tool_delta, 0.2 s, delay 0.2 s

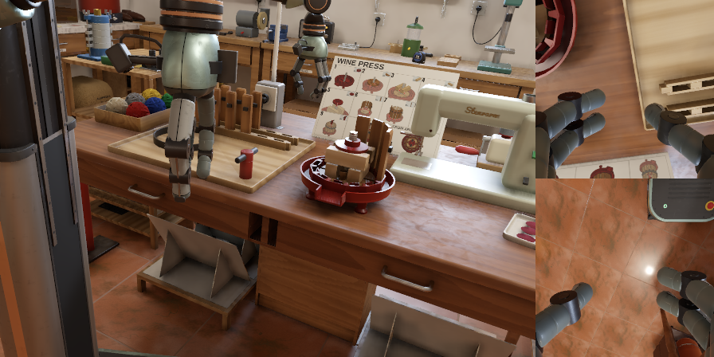R -72 191 426, -1 100 -9, 1 9 100, 54, tips 0 -36 145, 12 35 146, -12 35 146. L 132 253 1186, 2 100 -1, -76 2 65, 33, tips 0 26 146, 12 -24 146, -12 -24 147. Base. Camera 470, 3 41 91, 100 -8 0

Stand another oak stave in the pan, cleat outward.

R500500500500500500501t500500500i500500500m500500500 L498599506498499401501t500500500i500500500m500500500 B500500500
